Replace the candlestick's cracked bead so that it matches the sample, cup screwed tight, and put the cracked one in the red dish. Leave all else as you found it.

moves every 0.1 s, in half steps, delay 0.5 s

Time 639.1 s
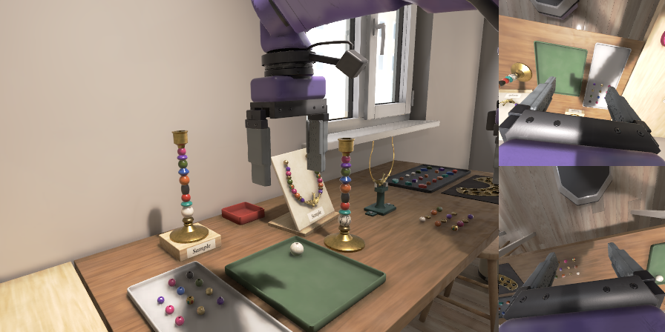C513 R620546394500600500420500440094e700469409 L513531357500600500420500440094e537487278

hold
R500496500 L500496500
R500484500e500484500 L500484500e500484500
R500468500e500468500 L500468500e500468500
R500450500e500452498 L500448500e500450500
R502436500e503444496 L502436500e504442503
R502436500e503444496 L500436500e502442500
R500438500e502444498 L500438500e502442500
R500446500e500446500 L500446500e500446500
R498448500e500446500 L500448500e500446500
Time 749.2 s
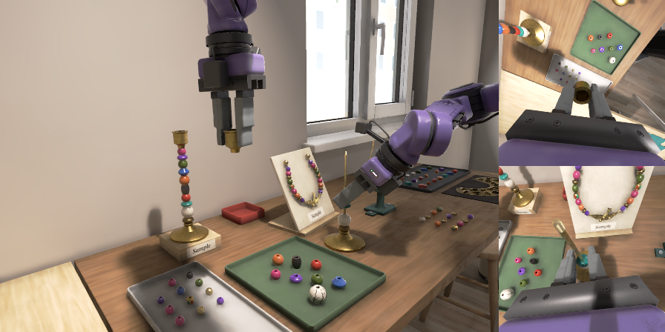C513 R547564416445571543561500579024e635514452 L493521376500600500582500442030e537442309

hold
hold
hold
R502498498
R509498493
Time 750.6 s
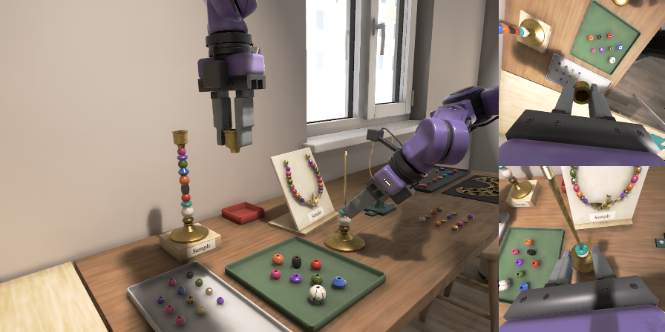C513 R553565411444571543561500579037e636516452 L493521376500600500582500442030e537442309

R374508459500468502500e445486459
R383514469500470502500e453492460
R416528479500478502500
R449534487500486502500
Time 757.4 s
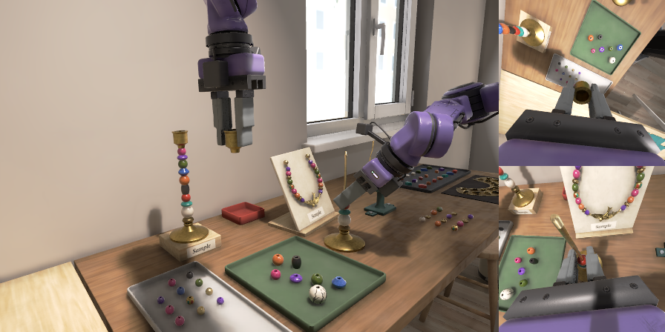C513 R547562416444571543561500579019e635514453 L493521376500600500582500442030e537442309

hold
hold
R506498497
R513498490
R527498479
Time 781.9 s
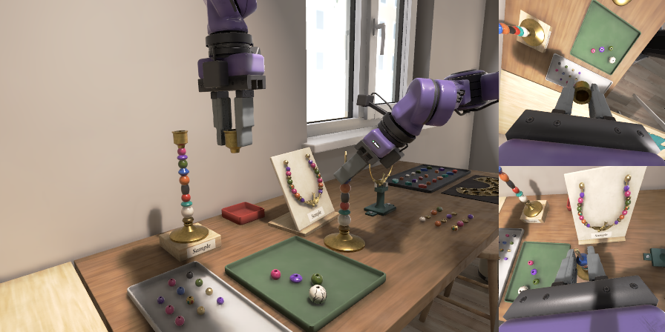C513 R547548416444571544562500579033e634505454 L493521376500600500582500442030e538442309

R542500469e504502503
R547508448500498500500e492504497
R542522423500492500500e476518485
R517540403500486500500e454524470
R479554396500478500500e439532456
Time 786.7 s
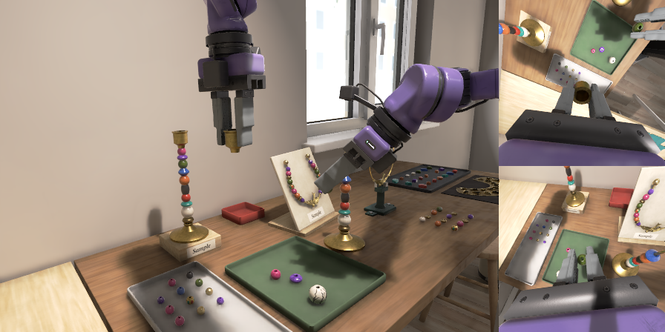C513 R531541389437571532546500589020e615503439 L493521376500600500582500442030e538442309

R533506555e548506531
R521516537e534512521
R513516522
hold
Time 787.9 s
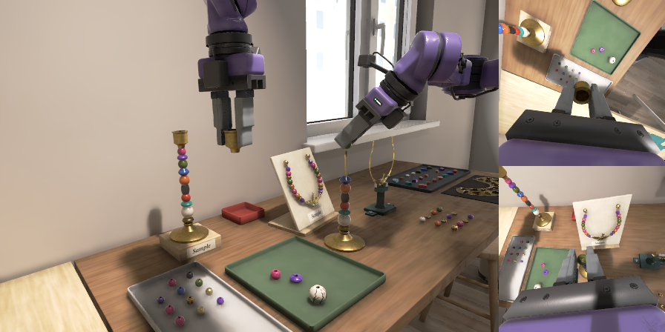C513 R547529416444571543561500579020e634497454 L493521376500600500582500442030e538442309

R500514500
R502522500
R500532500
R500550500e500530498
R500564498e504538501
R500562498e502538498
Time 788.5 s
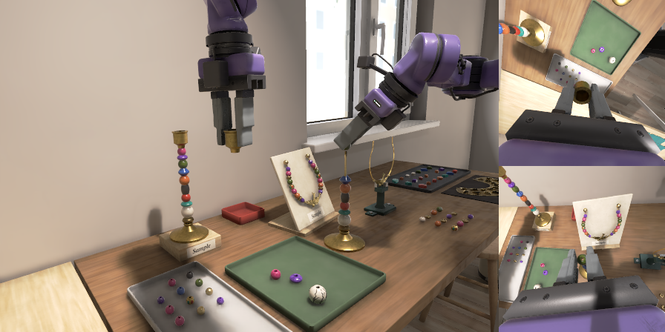C513 R547530416444571543561500579020e633497454 L493521376500600500582500442030e538442309

R500546500
R500526500
hold
hold
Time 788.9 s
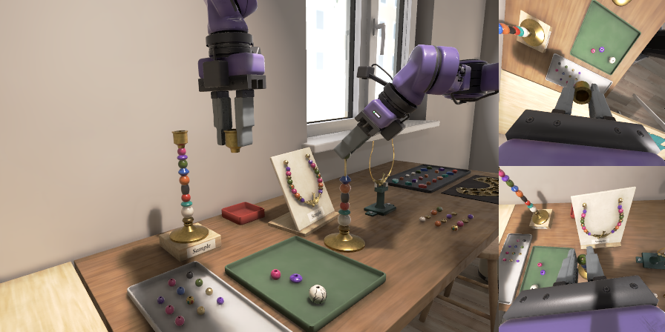C513 R547536416444571543562500579020e634499454 L493521376500600500582500442030e538442309

hold
R500500500500500500517
hold
hold
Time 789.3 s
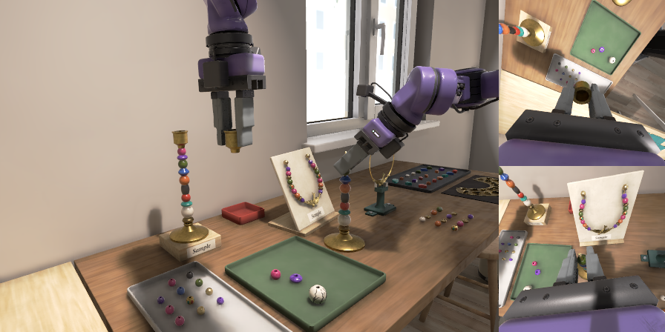C513 R547543416444571543561500579020e634504454 L493521376500600500582500442030e538442309

hold
R502500498
R511500493
R520500484
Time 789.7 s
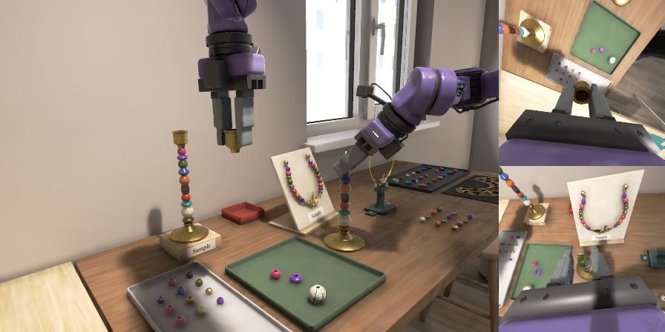C513 R547543416444571543561500579037e634504454 L493521376500600500582500442030e538442309

R536500474
R545502462e496500497
R546516437500496500500e483508490
R535532418500492500500e466520479
R502550407500484500500e450530465
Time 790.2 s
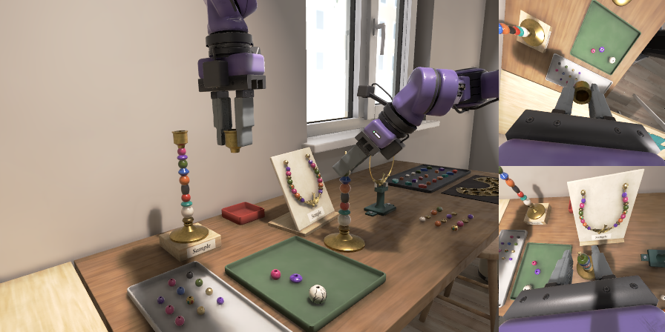C513 R548543415444571543561500579037e634504454 L493521376500600500582500442030e538442309

R466560409500480500500e439536454
R430560420500478500500e438538448
R406556431500478500500e439528446
R393550442500478500500e443524444
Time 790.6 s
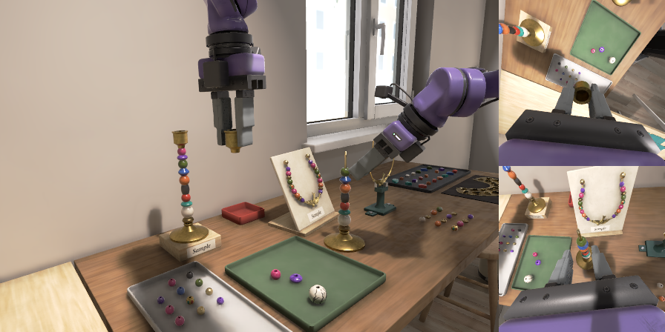C513 R554545408444571543561500580037e634504454 L493521376500600500582500442030e538442309

R386546447500476500500e447518445
R383544450500476500500e449518441
R385544453500476500500e451514439
R391548456498478502500e457516440
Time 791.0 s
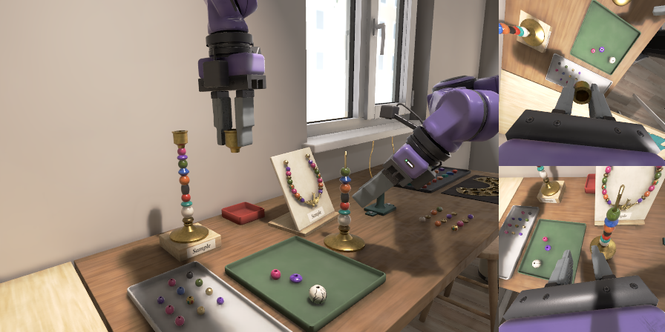C513 R547555392439571536551500586037e622510445 L493521376500600500582500442030e538442309

R404554461498480502500e463520441
R433554473e476522454
R462548485500492502500e488520470
R485532494
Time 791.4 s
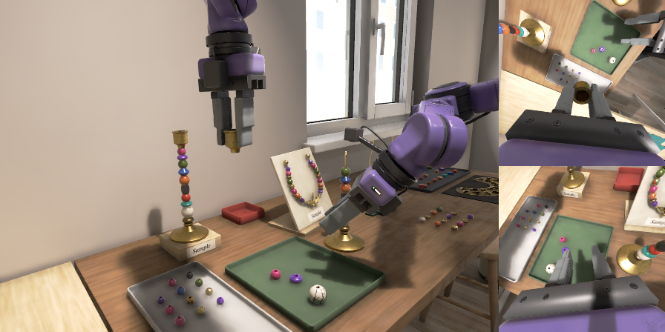C513 R530562385436571530541499591037e615513438 L493521376500600500582500442030e538442309

hold
R500506502
hold
hold
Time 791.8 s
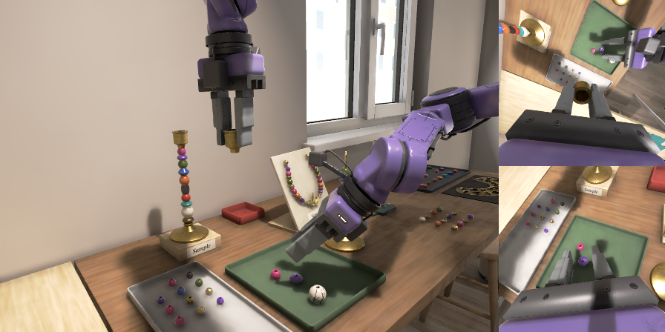C513 R516571379434571523532500595037e608516427 L493521376500600500582500442030e538442309

hold
R502516500
R502532500
R502544500
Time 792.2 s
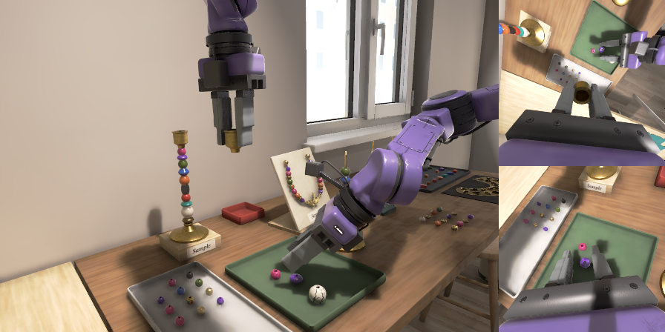C513 R514574378433571522531500595037e608517426 L493521376500600500582500442030e538442309

R500538500e503518492
R500526500
hold
hold
hold
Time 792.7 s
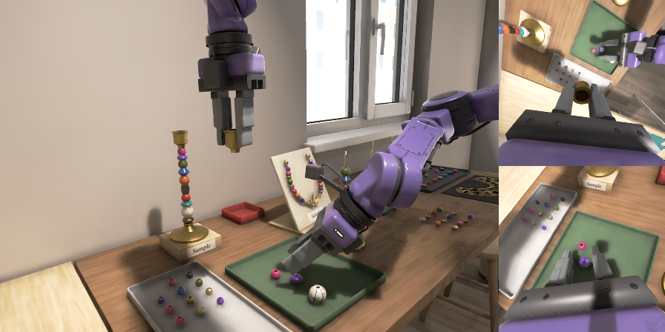C513 R515576378433571522531500595037e608518425 L493521376500600500582500442030e538442309

hold
R500500500500500500481
hold
hold
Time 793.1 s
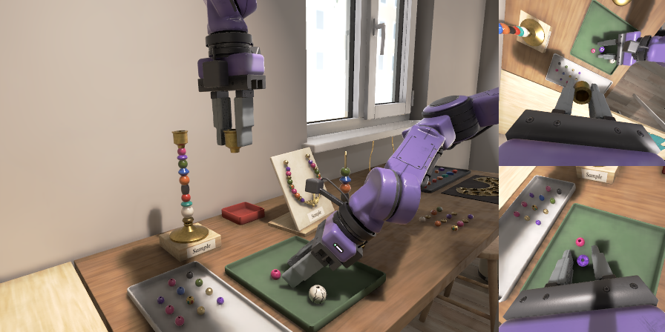C513 R514581378433571522531500595037e608520424 L493521376500600500582500442030e538442309

hold
R502484500
R502458500
R505422505e499468520
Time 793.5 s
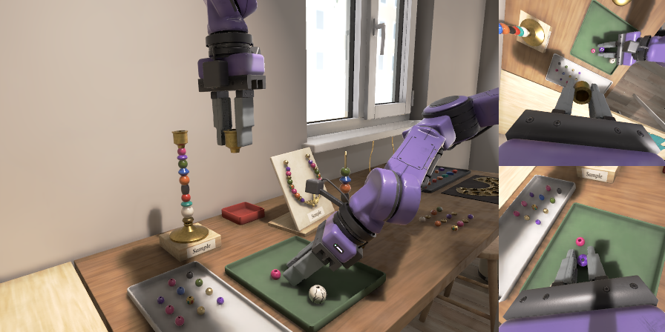C513 R514581378433571522531500595022e608520424 L493521376500600500582500442030e538442309

R510392513500504500500e504456531
R523376527500510500500e511452540
R535372541500516500500e516450544
R546376552500520500500e522450547
R549380559500522500500e524450546
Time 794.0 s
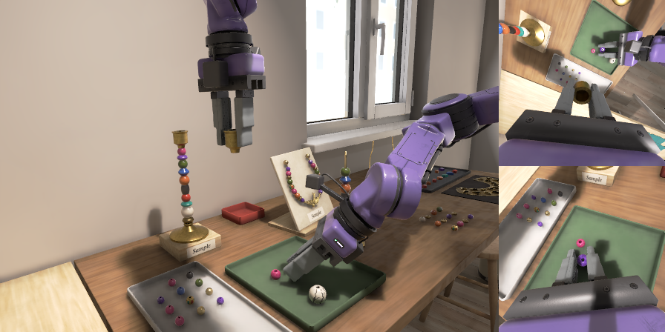C513 R515578378433571522531500595021e608519425 L493521376500600500582500442030e538442309

R552382563500522498500e527448544
R554382564500524498500e529444542
R559390570502524498500e533438543
R566402579502526500500e544442548
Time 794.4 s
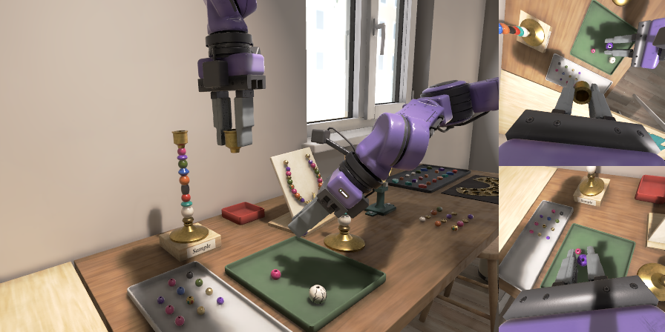C513 R519556384434571526537500593021e610510433 L493521376500600500582500442030e538442309

R575428586502524500500e559454554
R579454593500524500500e567470555
R574480584500518498500e572484554
R559498570500512498500e559496540
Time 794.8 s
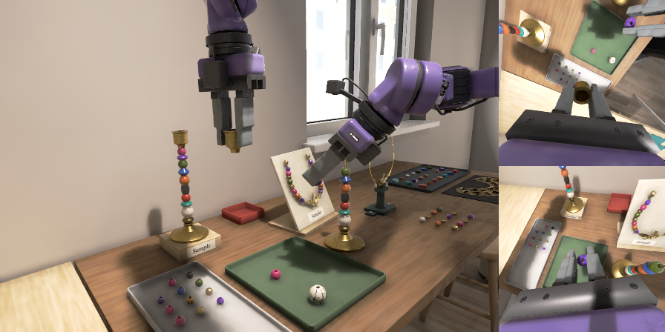C513 R528536394438571534549500587021e615501440 L493521376500600500582500442030e538442309

R542508550e547504528
R528514532e534512521
R518516518e523510513
R509512509
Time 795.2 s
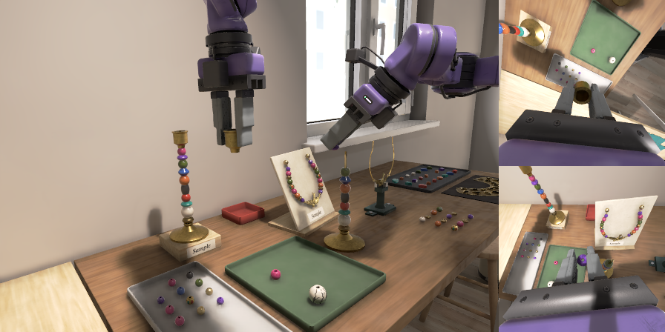C513 R541526408443570542559500580021e626495449 L493521376500600500582500442030e537442309

hold
hold
hold
hold
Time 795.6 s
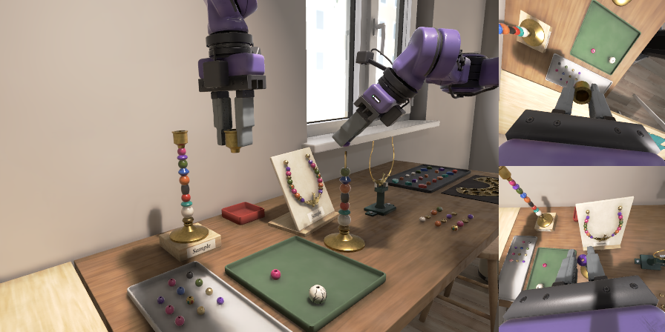C513 R546528415444571543561500579021e632496453 L493521376500600500582500442030e537442309

R502500500
R502502502
R502508500
R500514500
R500520500
R500524500
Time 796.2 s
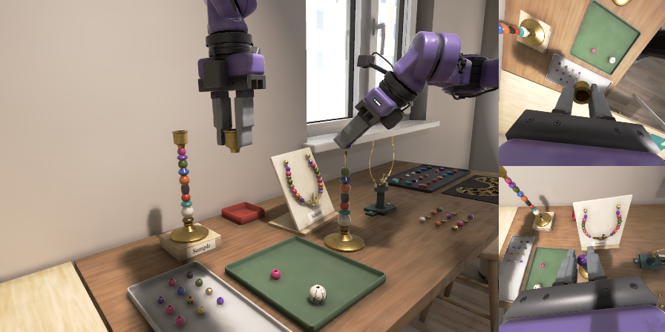C513 R547529416444571543561500579021e633496454 L493521376500600500582500442030e538442309

R500532500
R502540500e500526498
R502538500
R502530500
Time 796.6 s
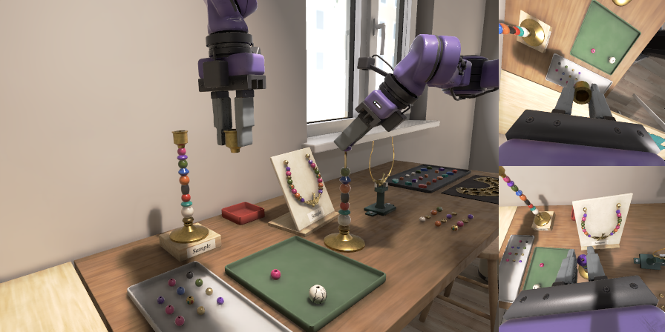C513 R547531416444571543561500579021e633497454 L493521376500600500582500442030e538442309

hold
R500508500
hold
hold
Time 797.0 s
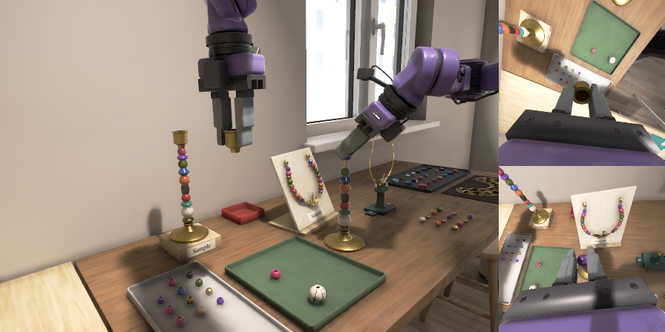C513 R547537416444571544561500579021e634500454 L493521376500600500582500442030e538442309

hold
R500500500500500500513
hold
hold
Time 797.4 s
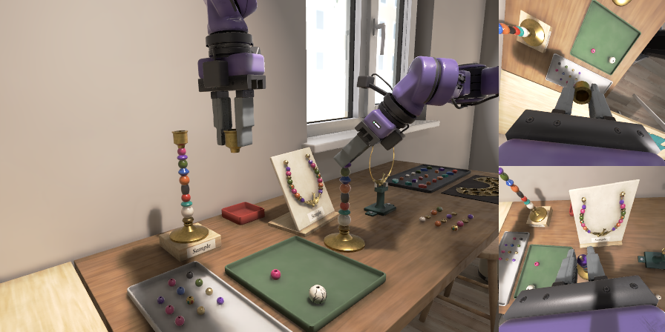C513 R547539416444571544561500579021e634502454 L493521376500600500582500442030e538442309

hold
R502498498
R509498491
R520498484
R536500472e500496500
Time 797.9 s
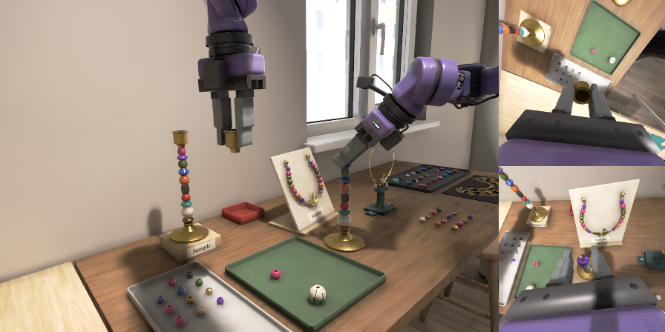C513 R547539416444571544561500579034e634502454 L493521376500600500582500442030e538442309

R545502462e496498497
R545520435500496500500e481508489
R531540415500492500500e462514479
R496564405500486500500e444530464
R455572409500480500500e436542451
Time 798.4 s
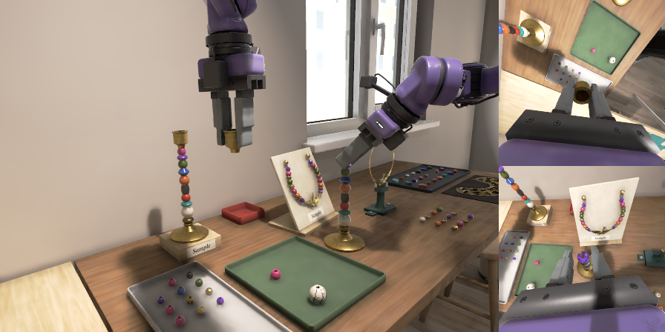C513 R549539414444571543561500579034e634501454 L493521376500600500582500442030e538442309

R413572424500478500500e436544447
R387564441500478500500e441542444
R373556453498478500500e443530442
R368550461498478500500e447526441
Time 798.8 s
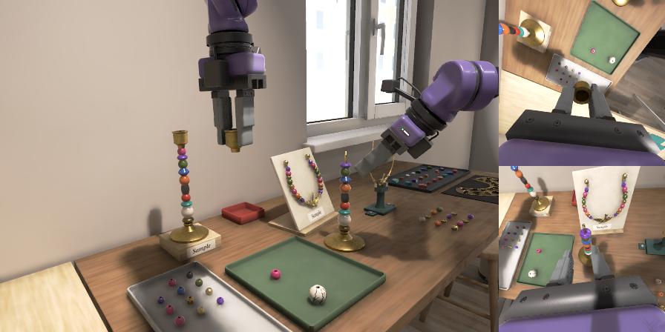C513 R555543404443571542559500581034e632502453 L493521376500600500582500442030e538442309

R366548462500476502500e448520437
R366548462500476502500e449520431
R372554463500478502500e451518427
R383558469500480502500e455520426
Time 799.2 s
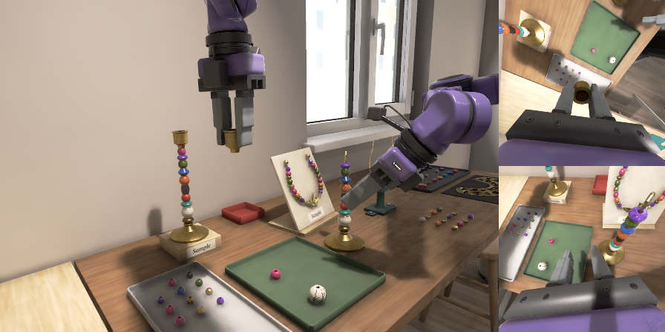C513 R539555391439571535548499587034e618510442 L493521376500600500582500442030e538442309

R416560477500486502500e470522440
R449554487500490502500e483520459
R478536495e496518481
Re501510494
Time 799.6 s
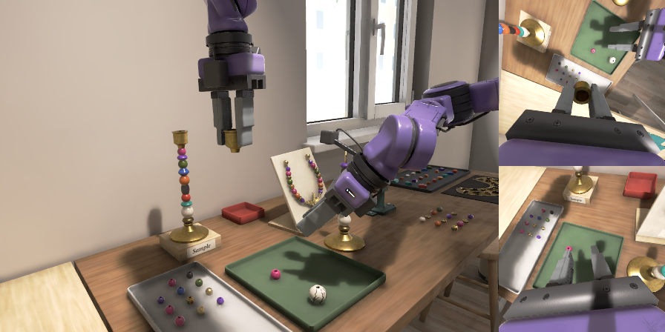C513 R520563385435571528539499592034e612512434 L493521376500600500582500442030e538442309

hold
hold
hold
R500518500
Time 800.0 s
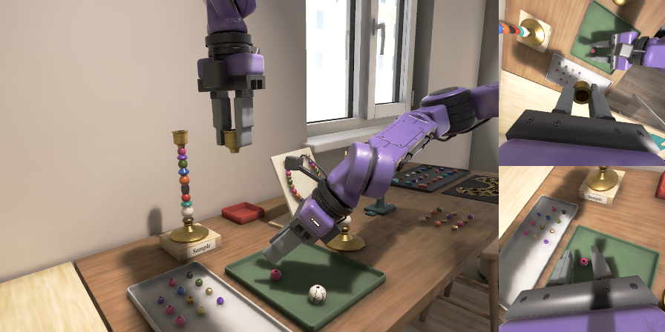C513 R506573381433571523532499595034e605516423 L493521376500600500582500442030e538442309

R502534500
R502544500
R502540500
R500526498
hold
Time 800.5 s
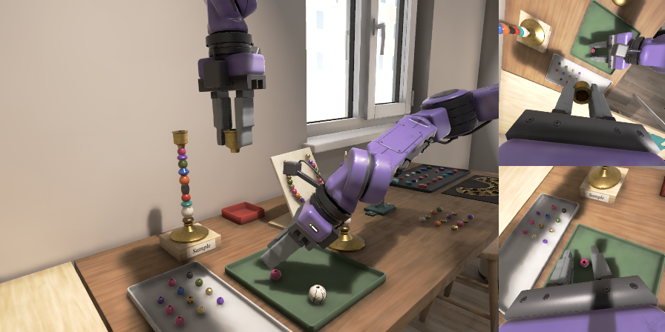C513 R506574381433571522531500595034e605517422 L493521376500600500582500442030e538442309

hold
hold
R500500500500500500479
hold
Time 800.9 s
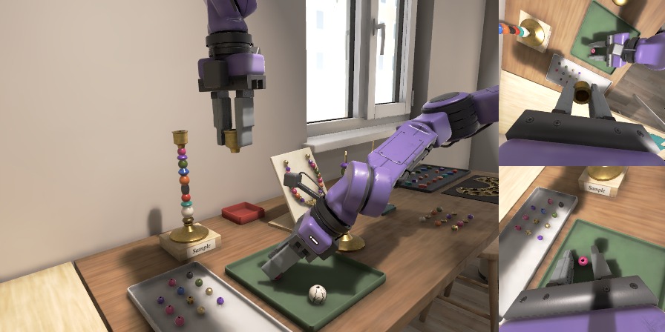C513 R506580381433571522531500595034e605519420 L493521376500600500582500442030e538442309

hold
hold
R502494500
R502470500e503494510
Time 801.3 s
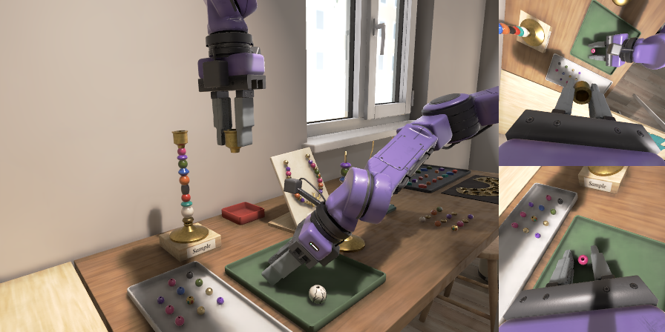C513 R506581381433571522531500595034e605519420 L493521376500600500582500442030e538442309

R504438503e502480518
R511402511500504500500e506464533
R523380521500508500500e510454544
R540372535500514500500e519448555
R554374547500518500500e526450560
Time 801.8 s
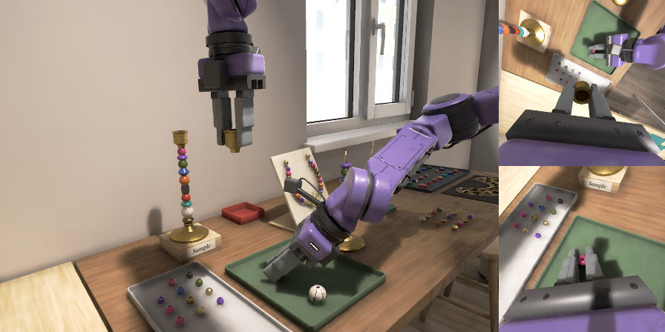C513 R506581381433571522531499595018e605519420 L493521376500600500582500442030e538442309

R563380555500520500500e530446560
R569384559500522498500e535446559
R571384562500524498500e537444555
R575386562500524498500e536440549
